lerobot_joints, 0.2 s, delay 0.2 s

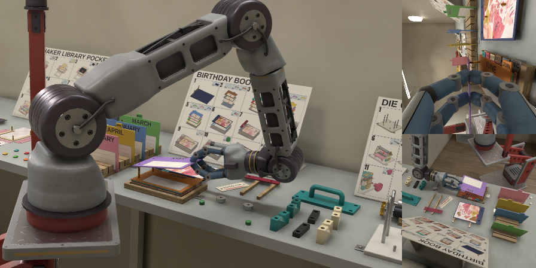R joints -17 58 102 56 91 18, 618 323 89, -76 63 -18, 13 -13 -98, 0, tips 19 -5 146, 18 6 146, -18 6 146, -18 -5 146. Torso joints 403. Base. Camera 326 -1056 557, 20 94 -27, 98 -19 6
{"j1.pos": -17.5, "j2.pos": 57.8, "j3.pos": 101.8, "j4.pos": 55.8, "j5.pos": 90.7, "j6.pos": 17.8, "grip.pos": 0, "thumb_x.pos": 18.8, "thumb_y.pos": -5.2, "thumb_z.pos": 145.5, "index_x.pos": 18.4, "index_y.pos": 6.3, "index_z.pos": 146.0, "middle_x.pos": -18.4, "middle_y.pos": 6.2, "middle_z.pos": 145.6, "ring_x.pos": -18.4, "ring_y.pos": -5.4, "ring_z.pos": 145.5, "t1.pos": 402.8, "forward.pos": 0.0, "left.pos": 0.0, "turn_left.pos": 0.0}

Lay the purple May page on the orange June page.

{"j1.pos": -17.5, "j2.pos": 58.1, "j3.pos": 102.1, "j4.pos": 55.8, "j5.pos": 90.5, "j6.pos": 17.4, "grip.pos": 0, "thumb_x.pos": 18.8, "thumb_y.pos": 23.7, "thumb_z.pos": 125.6, "index_x.pos": 18.4, "index_y.pos": -35.0, "index_z.pos": 112.8, "middle_x.pos": -18.4, "middle_y.pos": -34.1, "middle_z.pos": 114.3, "ring_x.pos": -18.4, "ring_y.pos": 33.6, "ring_z.pos": 115.5, "t1.pos": 402.8, "forward.pos": -0.1, "left.pos": 0.2, "turn_left.pos": 0.0}
